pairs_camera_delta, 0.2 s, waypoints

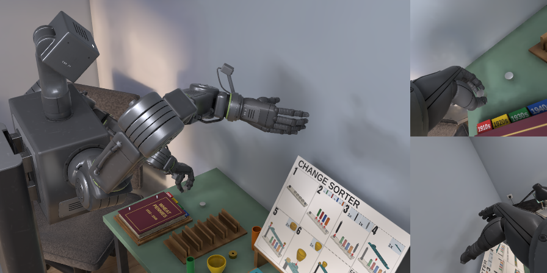R 192 -64 1545, 81 -8 58, 55 42 -72, 81, tips 13 -10 103, 18 89 104, 3 90 105, -11 90 102, -24 88 86. L -69 173 2289, 3 83 56, -71 41 -57, 13, tips 13 -27 104, 19 -52 105, 5 -52 105, -9 -35 48, -18 -34 43. Base. Camera 2208, -2 -83 -56

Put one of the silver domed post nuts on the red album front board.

R: position x=+0 y=+0 z=+0 | L: position x=-41 y=-4 z=-28 rotation rx=-0.1 ry=+0.0 rz=+0.1 grip=-13 thumb thumb_x=+1 thumb_y=-11 thumb_z=-3 index index_x=-1 index_y=+6 index_z=-2 middle middle_x=+0 middle_y=+5 middle_z=-2 ring ring_x=+0 ring_y=+0 ring_z=+0 little little_x=+0 little_y=-1 little_z=-1 | base forward=+0 left=+0 turn_left=+0.0
